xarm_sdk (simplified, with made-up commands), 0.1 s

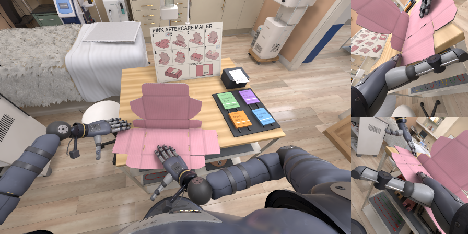R 293 -5 847, 15 13 -98, 87 45 20, 96, tips 122 1 32, 22 143 96, -1 156 99, -22 146 95, -39 123 84. L 497 262 851, 19 -4 -98, -32 94 -10, 96, tips 122 -1 31, 25 -147 92, 5 -157 97, -18 -145 98, -39 -125 82. Base. Head -8 54. Camera 121 -11 1481, 58 -8 -81, -14 -99 0
right.set_servo_cartesian([293.3, -5.0, 847.4, 168.7, -2.6, 117.5])
right.set_gripper_position(850)
right.move_thumb(122.2, 1.4, 32.1)
right.move_index(21.7, 143.5, 96.0)
right.move_middle(-0.7, 155.8, 98.6)
right.move_ring(-22.3, 145.6, 95.2)
right.move_little(-38.5, 123.3, 84.5)
left.set_servo_cartesian([496.8, 262.1, 851.2, -174.2, 9.5, -160.3])
left.set_gripper_position(850)
left.move_thumb(122.0, -1.1, 30.9)
left.move_index(24.6, -147.1, 91.9)
left.move_middle(4.6, -157.3, 96.5)
left.move_ring(-17.7, -144.5, 97.5)
left.move_little(-38.5, -125.4, 82.4)
base.move(0.0, 0.0, 0.0)
head.move(-8.1, 54.1)

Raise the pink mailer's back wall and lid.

right.set_servo_cartesian([292.1, -9.0, 841.2, 170.9, -3.0, 120.9])
right.move_thumb(122.1, 0.5, 31.6)
right.move_index(32.7, 143.5, 95.0)
right.move_middle(11.3, 145.8, 108.6)
right.move_ring(-10.4, 141.6, 101.3)
right.move_little(-38.5, 123.2, 84.6)
left.set_servo_cartesian([474.7, 270.6, 848.1, -174.9, 9.3, -156.9])
left.move_thumb(122.0, -1.0, 31.0)
left.move_index(32.6, -137.1, 102.9)
left.move_middle(8.6, -147.3, 107.5)
left.move_ring(-18.0, -144.1, 98.0)
left.move_little(-38.5, -125.4, 82.5)
